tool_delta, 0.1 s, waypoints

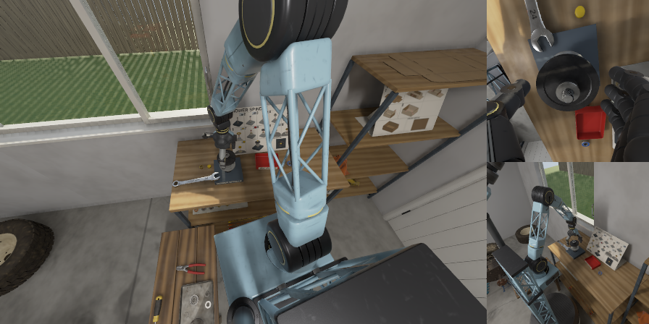R -95 686 565, 0 100 0, 12 0 99, 119, tips 0 -72 176, 30 70 178, 0 70 178, -30 70 178. Camera 854, 0 80 60, 100 0 0

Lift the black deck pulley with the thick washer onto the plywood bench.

R500500504499499499501t500500500i500500500m500500500r500500500
